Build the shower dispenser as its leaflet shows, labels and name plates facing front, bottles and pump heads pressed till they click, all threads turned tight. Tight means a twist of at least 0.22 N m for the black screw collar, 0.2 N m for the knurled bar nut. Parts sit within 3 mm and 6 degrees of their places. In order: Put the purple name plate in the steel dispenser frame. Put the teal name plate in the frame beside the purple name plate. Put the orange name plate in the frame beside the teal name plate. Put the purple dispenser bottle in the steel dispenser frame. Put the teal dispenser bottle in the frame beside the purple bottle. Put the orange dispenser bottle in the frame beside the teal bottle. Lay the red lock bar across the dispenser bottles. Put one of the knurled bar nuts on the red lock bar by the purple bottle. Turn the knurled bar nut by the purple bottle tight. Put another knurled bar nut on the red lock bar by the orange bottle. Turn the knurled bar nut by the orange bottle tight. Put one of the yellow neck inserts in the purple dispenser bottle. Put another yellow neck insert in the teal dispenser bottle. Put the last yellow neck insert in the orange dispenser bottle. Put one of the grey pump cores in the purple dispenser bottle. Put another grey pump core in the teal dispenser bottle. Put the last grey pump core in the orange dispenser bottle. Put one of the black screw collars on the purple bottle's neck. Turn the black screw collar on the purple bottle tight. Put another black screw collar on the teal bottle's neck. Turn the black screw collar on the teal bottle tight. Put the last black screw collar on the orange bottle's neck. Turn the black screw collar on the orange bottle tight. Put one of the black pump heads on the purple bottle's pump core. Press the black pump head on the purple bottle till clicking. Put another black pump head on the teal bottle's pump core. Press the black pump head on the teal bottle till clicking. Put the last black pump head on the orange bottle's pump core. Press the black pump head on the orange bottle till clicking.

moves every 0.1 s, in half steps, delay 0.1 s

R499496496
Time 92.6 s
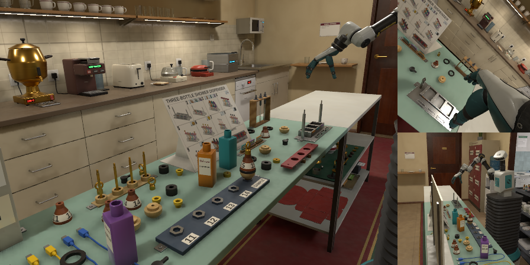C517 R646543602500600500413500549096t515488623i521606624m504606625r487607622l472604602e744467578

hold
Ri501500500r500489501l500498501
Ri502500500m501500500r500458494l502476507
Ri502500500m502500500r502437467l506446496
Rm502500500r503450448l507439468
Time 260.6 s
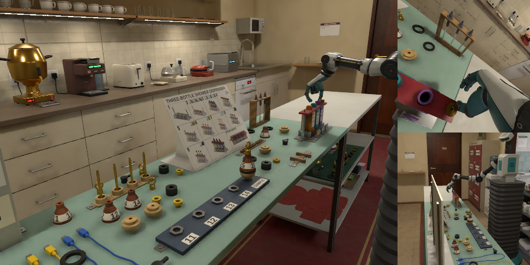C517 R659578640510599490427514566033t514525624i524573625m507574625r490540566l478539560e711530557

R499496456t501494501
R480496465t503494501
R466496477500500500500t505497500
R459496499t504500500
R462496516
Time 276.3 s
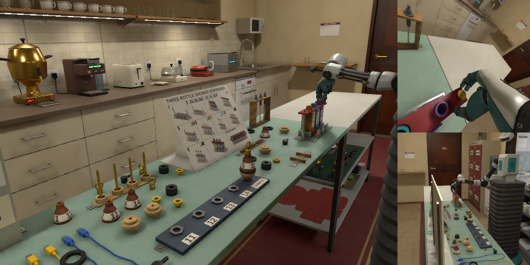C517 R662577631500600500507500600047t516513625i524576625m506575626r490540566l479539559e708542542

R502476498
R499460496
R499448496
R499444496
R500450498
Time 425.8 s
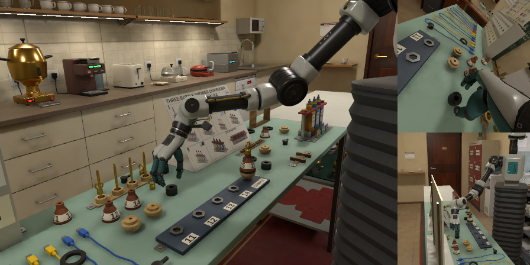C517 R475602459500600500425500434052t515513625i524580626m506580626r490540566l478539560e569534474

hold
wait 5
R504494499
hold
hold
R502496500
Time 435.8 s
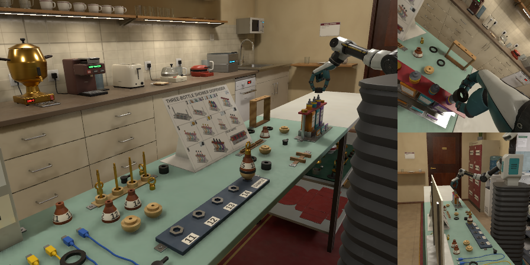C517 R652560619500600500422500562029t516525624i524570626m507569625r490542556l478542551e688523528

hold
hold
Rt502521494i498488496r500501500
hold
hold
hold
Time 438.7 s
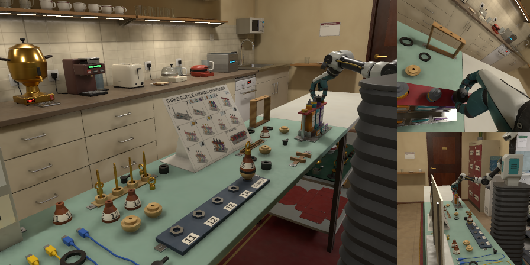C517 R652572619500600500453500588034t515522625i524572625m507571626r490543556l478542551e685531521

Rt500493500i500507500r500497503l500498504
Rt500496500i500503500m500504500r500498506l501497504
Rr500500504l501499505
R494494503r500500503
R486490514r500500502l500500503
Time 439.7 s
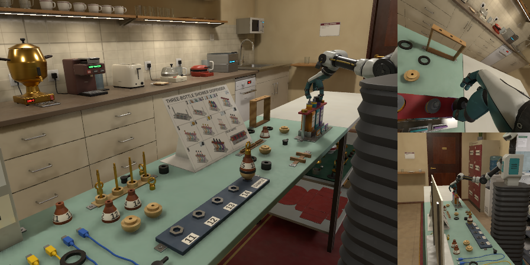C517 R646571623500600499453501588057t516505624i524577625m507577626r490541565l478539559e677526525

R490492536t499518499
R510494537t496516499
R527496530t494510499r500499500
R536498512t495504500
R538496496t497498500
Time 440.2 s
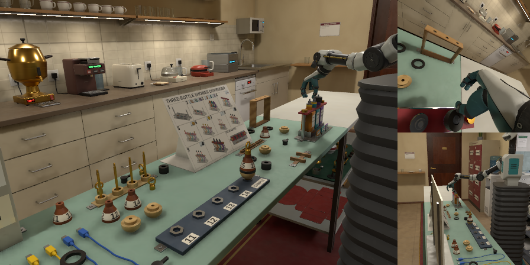C517 R647571631500600499453500588037t515525623i524577625m507577626r490540566l479539559e673517532

R531496479t500493501
R521496468t500490501
R505498459t502488502
R489500457t504486502
R474500464t507486502
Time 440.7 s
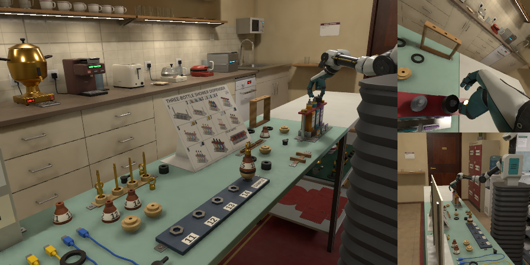C517 R653571625500600500453500588044t507518624i524577625m507577626r490540566l479539559e681526526

R460500476t511491501
R454498493t512499500
R460496513t510505500
R472496527t506509500
R491496534t501510500
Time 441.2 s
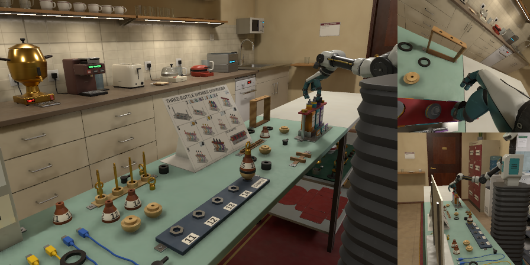C517 R643572626500600499453500588052t522510624i524577625m507577626r490540566l479539559e675524527

R509496533t498509500
R524496524t496507500
R536496512t494504500
R540498496t492501500
R537500480t490496500
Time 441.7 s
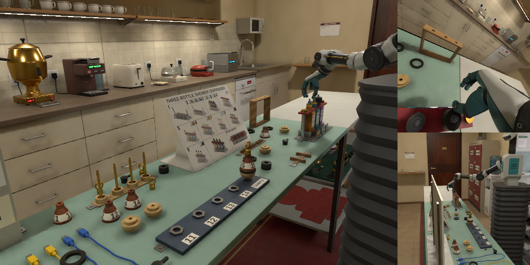C517 R648571631499600500453500588036t522526623i524577625m507577626r490540566l479539559e674517531

R529502465t490491501
R513502455t492487501
R492502453t497484502
R474502462t502485501
R460500476t506489501
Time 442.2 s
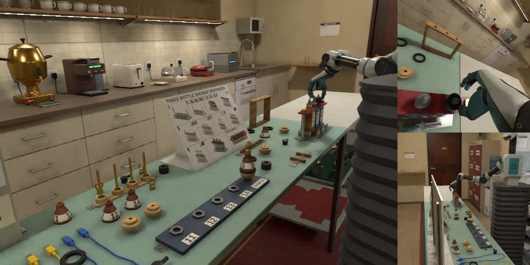C517 R651572623500600500453500588052t505510623i524577625m507577626r490540566l479539559e681527525

R456500493t510496501
R459498511t512503501
R472496525t511510501
R485496535t506515501
R506496536t500517500
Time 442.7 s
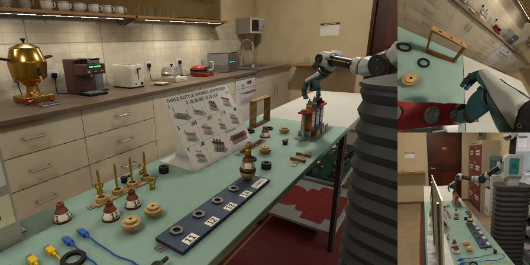C517 R643572626500600499453500588057t523505624i524577625m507577626r490540566l479539559e673521528

R525496528t496516500
R537496514t494511499
R542496497t492505500
R535498478t491499500
R527500465t492494501
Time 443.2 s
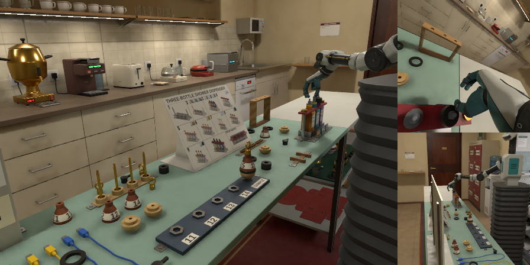C517 R650572630499600500453500588034t518528623i524577625m507577626r490540566l479539559e676519530

R509502458t494490501
R491502455t498486501
R474502462t502485501
R461502474t508487502
R454500491t512493502
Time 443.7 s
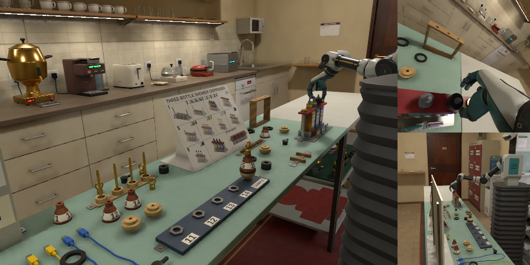C517 R650572623500600500453500588052t503510623i524577625m507577626r490540566l479539559e680527524

R457498509t515501502
R467498524t513509501
R485498535t508515501
R506496536t502518500
R525496528t497513499
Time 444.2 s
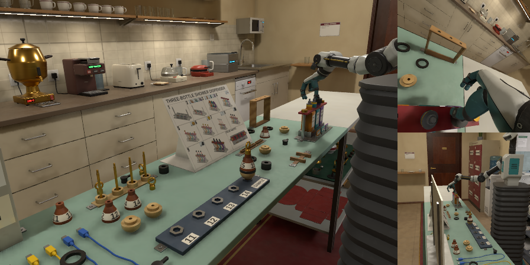C517 R644573628499600499453500588050t525512625i524577625m507577626r490540566l479539559e672519530

R537494514t495510499
R540496496t493504500
R533500478t491498500
R525500466t491494501
R509502458t493489501
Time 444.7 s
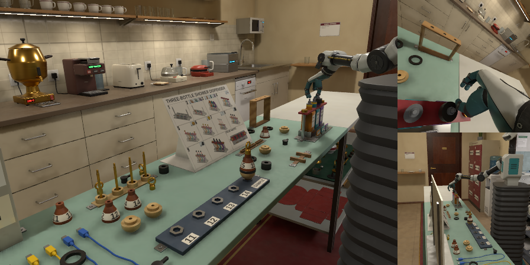C517 R652572629500600500453500588033t515530622i524577625m507577626r490540566l479539559e678521529

R493502455t497485502
R481500460498492500500t502483502
R481498473498478500500t507485502
R489496480500466500500t511491502
R504500475500460500500t511498501
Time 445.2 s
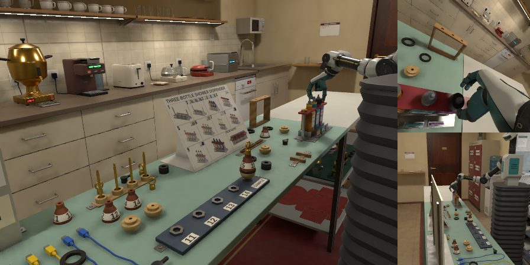C517 R650572622500600500439500579053t513509625i524577625m507577626r490540566l479539559e682526526

R512504472500460502500t509502501
R513504480500460502500t502505500
R507498491500466502500t498506499
Rt497505499
R497496496
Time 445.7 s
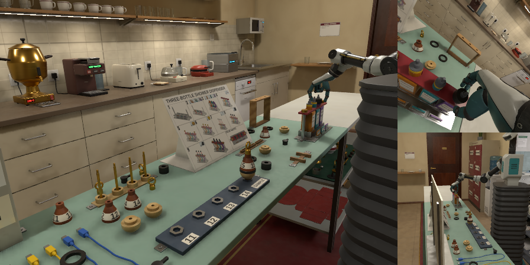C517 R652574619499600500421499561047t515515624i524577625m507577626r490540566l479539559e687524527

hold
R497496496500500500500
hold
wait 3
Rt500505500i500495500m500494499
hold
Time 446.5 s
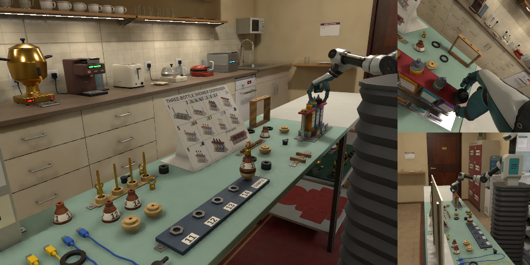C517 R652574619499600500421499561046t515516624i524577625m507577626r490540566l479539559e687524527

Ri500495500m500494499
Rt500503500i500496500m500495500
Rt500503500i500496500
Rt500503500i500496500m500499500
Rt500499500i499500500
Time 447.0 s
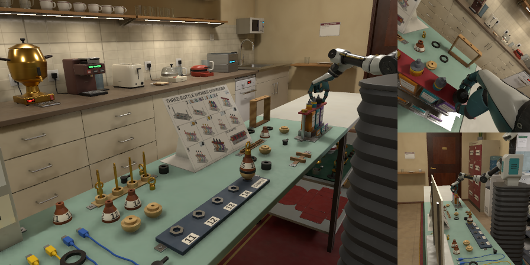C517 R652574619499600500421499561033t515521624i524570625m507570625r490540566l479539559e686524527

Rt501514498i499494499m499493498r500500499l500500499
R501496496t502529491i498487496m499486495r500500497l500500497
Rt504540484i498480494m499480492
Ri498480493r500500497l501500497
Rt505539484i497478493m500479492r500500497
R499496496500508500500l501501498
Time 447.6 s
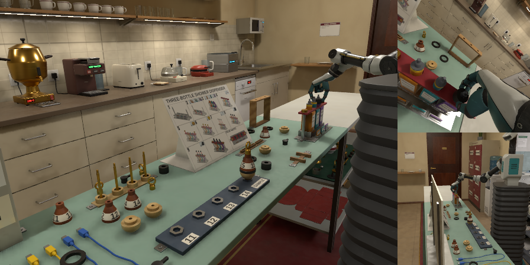C517 R652574619499600500421499561028t515525624i525568625m506568625r490540562l479539556e687524527

R499496496500522500500r500500497l500501498
R499496494500536498500
R499496494500542498500t505536486i497481494m498481492r500501497l500500498
R499496496500542500500t508539483i497479493m498479491l500501498
R501496496500542500500
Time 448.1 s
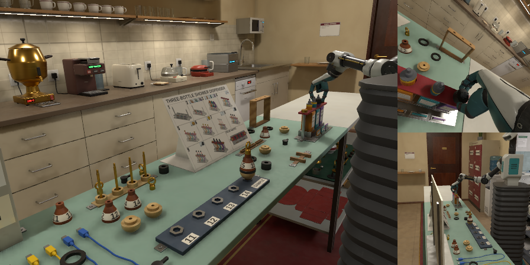C517 R652574619500600500441500580028t512524624i524567625m506568625r490540558l479540553e686529523

R502496498500542500500i497480493r500501499l500501499
R502496498500544500500t510539483m499478490l500501499
R501496496500544498500
R501496496500542498500t512539483r499501499
R500496498500544498500
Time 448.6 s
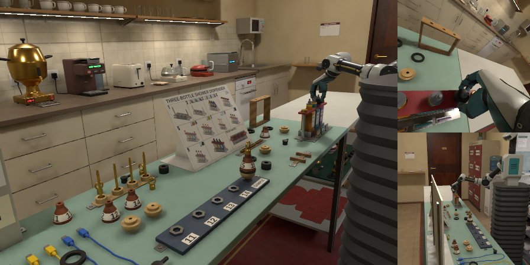C517 R652574619499600500472500596027t509525623i525566625m505568625r490542557l478542551e682533519

R502496498500544500500
R501496496500536500500t516539483r500501499
R503496495500522498500
Rt519539483i495480493
hold
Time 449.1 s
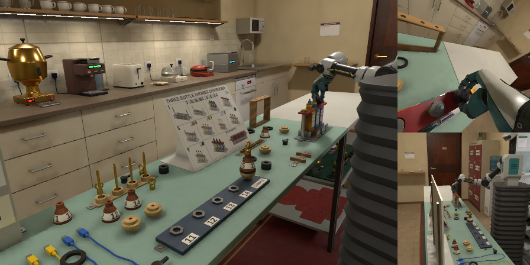C517 R652574619500600500495500600025t507526623i526566625m504568625r490543556l478542551e678533518

hold
R499496496500518500500t520539483i494479492
R499496496500534500500
R499496496500544500500t521539482
R499496496498546498500
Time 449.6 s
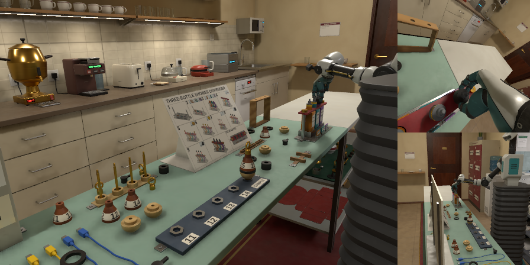C517 R652574619500600501512499599026t508526623i524568625m504566625r490543556l478542551e675533518

R495496495498546500500t521540481m501481491
R489494496500542502500i497476491m501486493
R485494496500528502500t518539482m501490495
Rt517537482m501493497
Ri498474490m501495498
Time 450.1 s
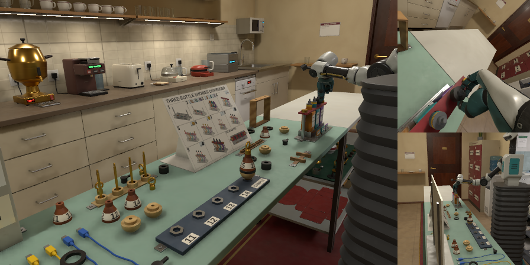C517 R655574618501600500539500592018t513529623i522569625m506557621r490543556l478542551e669531519

hold
Rt506534485i499478493m500492496
hold
hold
Rt505517494i498489497m500496498
Rt502499500i499500500m500500501
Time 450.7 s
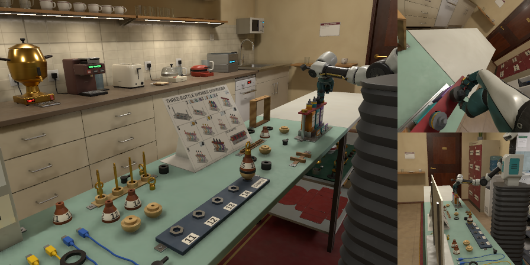C517 R655574618501600500540500592016t510531622i524569626m506557621r490543556l478542551e669531519

Rt502496500i499502500m500502500
Rt502495500i499504500m500504500
Rt503489501i500510500m501514502r500499502l500499501
Rt504484501i500514499m502522502r500498506l500500503
Rt503488501i500507499m502525503r500499504l500499503
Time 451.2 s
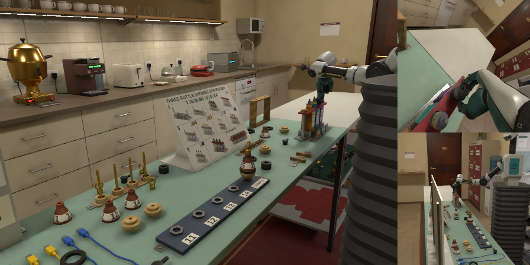C517 R654574618501600499540500592034t512521623i523577626m505563622r490542557l478541552e668530519

Rt502495501i500499500m502519502l501498506
Rm500503501r500499505
R504496497t500502500m500495500r500499505l500500503
R503484495t500501500m499493500r500499504l500500502
R501466496r500500502
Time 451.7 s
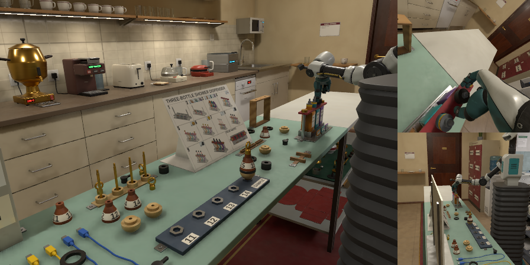C517 R652574619500600500539500592051t515514624i523579626m507582625r490540565l478540558e668530519

R495440495
R491418493
R483402484
R473396474
R464402463
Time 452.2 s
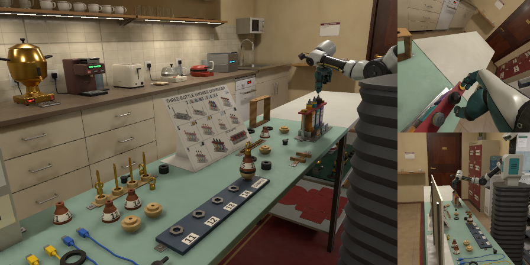C517 R650557617499600500539500592050t515514624i523579626m506579625r490540566l478539559e667528520

R459412460
R461430462
R466446467
R476464476
R490480487
